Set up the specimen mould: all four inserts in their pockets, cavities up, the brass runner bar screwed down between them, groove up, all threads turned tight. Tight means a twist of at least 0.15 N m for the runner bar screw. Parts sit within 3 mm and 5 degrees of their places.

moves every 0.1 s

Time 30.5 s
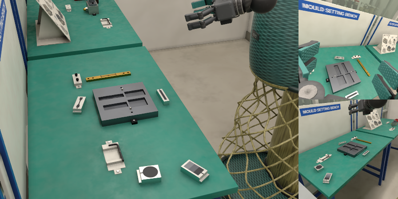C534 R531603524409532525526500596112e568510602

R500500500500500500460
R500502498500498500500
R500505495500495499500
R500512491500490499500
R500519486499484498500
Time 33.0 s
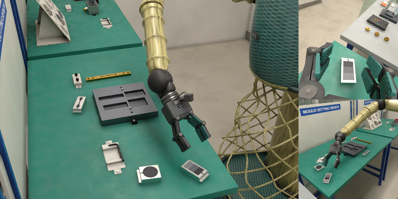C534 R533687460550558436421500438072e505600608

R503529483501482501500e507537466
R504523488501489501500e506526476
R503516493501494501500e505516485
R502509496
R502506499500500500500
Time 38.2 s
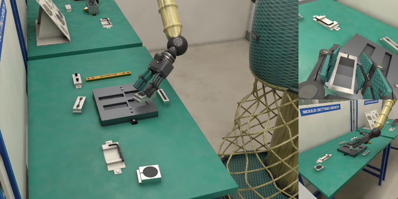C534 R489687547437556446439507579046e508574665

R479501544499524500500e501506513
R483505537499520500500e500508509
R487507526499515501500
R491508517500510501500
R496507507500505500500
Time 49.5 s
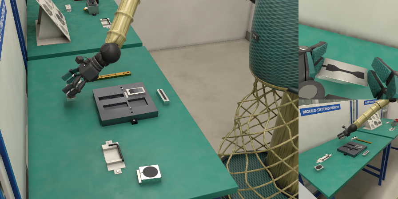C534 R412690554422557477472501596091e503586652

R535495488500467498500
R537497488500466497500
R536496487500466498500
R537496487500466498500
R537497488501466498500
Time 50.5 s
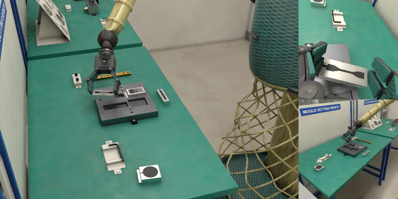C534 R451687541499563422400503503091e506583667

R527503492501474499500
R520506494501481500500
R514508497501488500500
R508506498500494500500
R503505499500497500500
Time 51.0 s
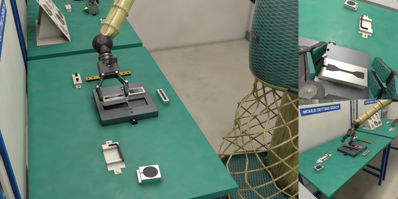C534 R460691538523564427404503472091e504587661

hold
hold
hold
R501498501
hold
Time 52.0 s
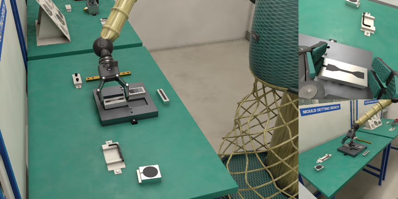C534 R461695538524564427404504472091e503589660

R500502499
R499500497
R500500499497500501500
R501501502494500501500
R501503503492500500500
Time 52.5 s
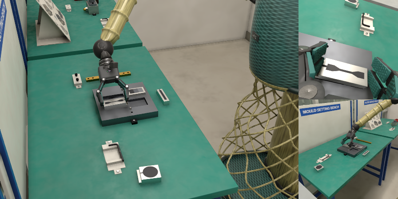C534 R460696538523562425404501472091e503593663

R500502502492500500500
R501503501
R501503501
R501501500
hold
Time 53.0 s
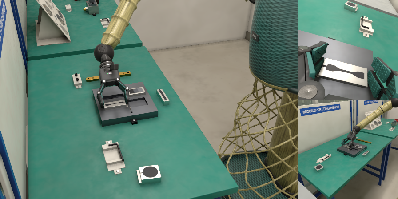C534 R460699538523556421404499472091e502600667

hold
R501500500499500500510
R501500500499500500508
hold
hold
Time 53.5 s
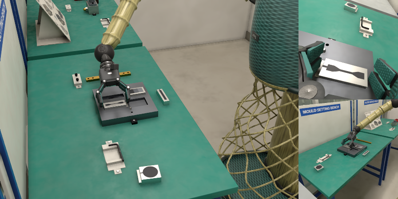C534 R461699538523555420404499472099e502601668

hold
hold
hold
R500497499
R500493499
R502488496
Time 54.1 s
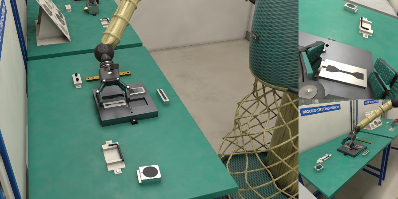C534 R460698538523555420404499472099e502600668

R504484491
R507484482501501500500
R511486472501501500492e499490485
R516491461500501500500
R519496454500502500500
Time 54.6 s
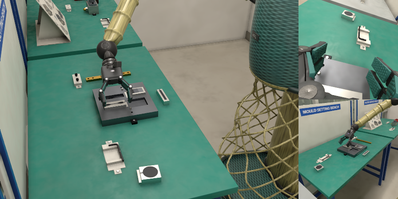C534 R465690526522556420404499473091e502594661

R521499450501502500500
R521498449501502500500
R521499449500502500500
R521500449500502501500
R521500449500502500500
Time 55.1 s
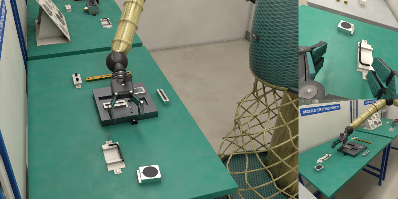C534 R477690498519557420403500476091e501593638

R522499449500502500500e503501460
R522499449500502500500e504503459
R521499449500503500500e506502457
R521500449e508502455
R520501451501502501500e510501457
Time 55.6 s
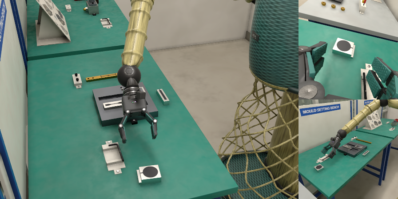C534 R489690470517557420402501480091e504594614

R518503456501502501500e510504460
R515506463e509508465
R510509473
R506510482500501500500
R503508491
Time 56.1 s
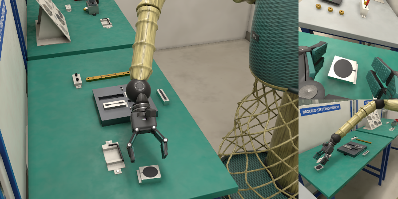C534 R496694451515558420402500482091e509597597

R502505497
R500503499
R500501500
hold
hold
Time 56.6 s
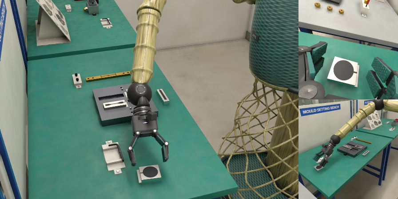C534 R496695450515558420402500482091e509599596

R500503499499501500500
R500507497
R501512495
R502514494
R502513495
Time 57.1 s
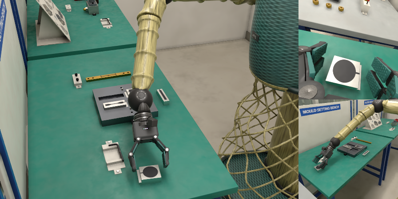C534 R497701448514557419402500483091e509604594

R500509497
hold
hold
R501500500500500500460
R501500500500500500460
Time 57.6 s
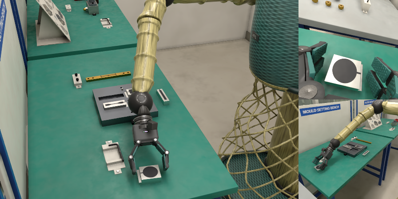C534 R497703448514557419401500483087e509606594

R500500500500500500460
R500499500500500500460
R500500500500500500490
R500500500500500500490
R500500500500500500490
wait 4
R501496500
R500492500
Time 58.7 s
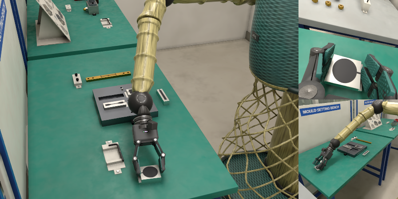C534 R497702448514557419401500483065e509606594

R500483500
R500476502
R499472509
R498472516
R497478527500499501500
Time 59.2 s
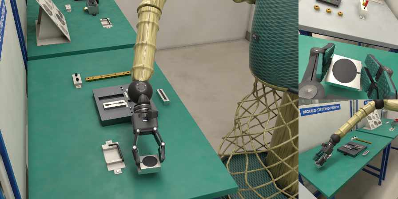C534 R496691451514557419401500483065e509595598

R496484537501498501500
R494490547501498501500
R494495554501498501500
R494497557501498501500
R494497557501497501500
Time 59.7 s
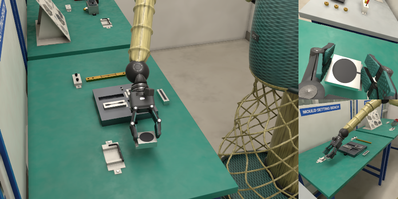C534 R493687477514559421402498481065e505586620

R494497556501497501500e495493548
R494497556501498501500e497494548
R493498556501498501500e500492547
R494498556502497501500e503490545
R494497556502497502500e505489545
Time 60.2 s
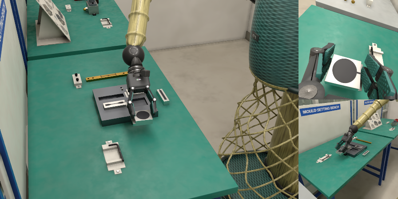C534 R490687507517561423403497476065e504582646

R494497556501498502500e506491544
R494497556501498501500e508491545
R494498555501498501500
R494501549501498501500
R495504541501498501500
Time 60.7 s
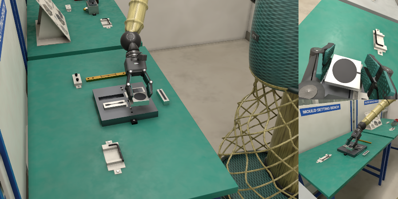C534 R486687537517563424404494473065e508578670

R497506530501498501500
R498507520
R499506510
R500504503
R500502500
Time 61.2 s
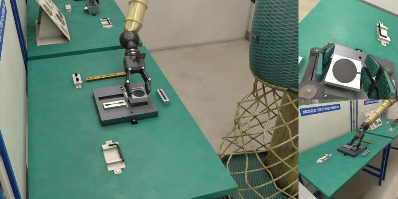C534 R485691546518564425404494471065e509580677

R500499500
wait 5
R501497500
hold
R501498500
hold
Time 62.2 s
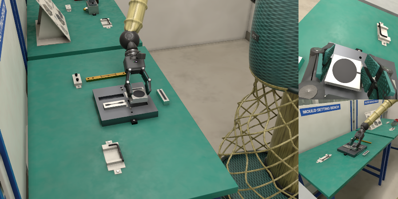C534 R485691546518564425404494471065e509580677

hold
R500503501
R500508501499500501500
R500509500
R500506500
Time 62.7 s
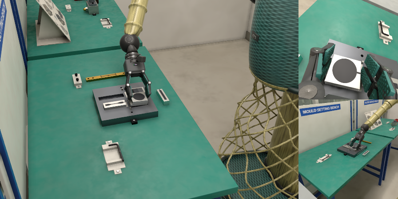C534 R485695546518563425404493471065e508583677

R502501499
R504499499
R502500500499500498500
R499501501497500496500
R499502501496500495500
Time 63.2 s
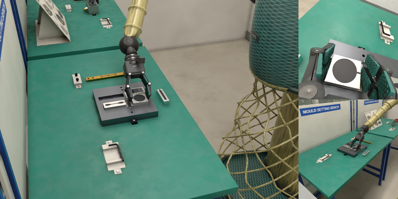C534 R485696546521561423404496471065e507586678

R499502501497500496500
R499503501498500498500
R500504500
R500502500
R501499500500500500500
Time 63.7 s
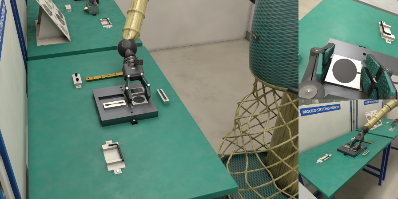C534 R485698547523558422404499471065e507592680

hold
hold
R501501499500500500510
R501501499500500500508
hold
R500500500
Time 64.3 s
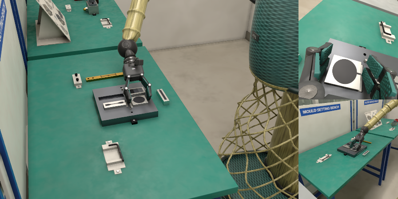C534 R485698546523558422404499471073e507592680

hold
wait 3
R500497500
R501493500
R503487502
R507484506501500500500e506486509
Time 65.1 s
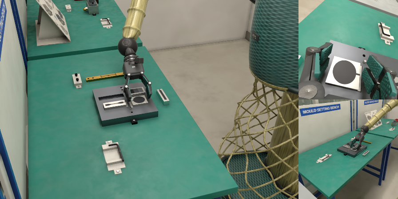C534 R485695547522558422404499472073e507590681

R515483513
R523485520501499500479
R531490528502499500500
R537496532503499500500
R535502529
